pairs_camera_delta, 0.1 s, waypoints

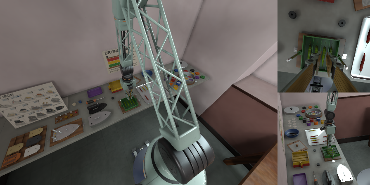R -93 46 945, -1 66 75, 89 -35 31, 18. Base. Head -28 49. Camera 839, 0 -66 -75

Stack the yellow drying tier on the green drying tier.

position x=-50 y=-59 z=+39 rotation rx=-0.3 ry=+0.1 rz=-0.1 grip=+40 | base forward=+0 left=+0 turn_left=+0.0 | head pan=+0.1 tilt=-0.1
